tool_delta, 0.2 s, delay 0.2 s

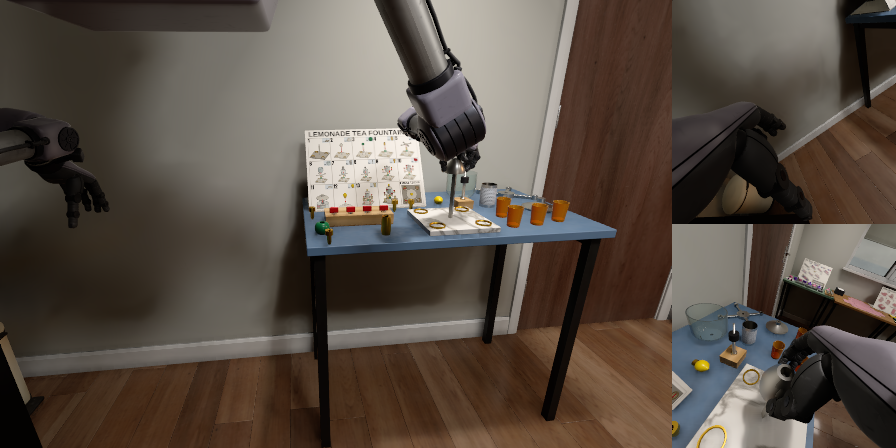R 348 184 1014, 1 95 33, 99 -5 11, 49, tips 15 15 124, 23 78 125, 5 79 125, -12 43 56, -28 40 51. L -576 236 759, 0 100 0, 11 0 -99, 96, tips 15 12 123, 26 -105 124, 5 -106 125, -16 -106 122, -40 -102 103. Base. Camera 361, 0 33 94, 100 1 0

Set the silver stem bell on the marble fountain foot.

R497500510500500500485t502524495i499487498m500489497r500500500l500500500 L500500500
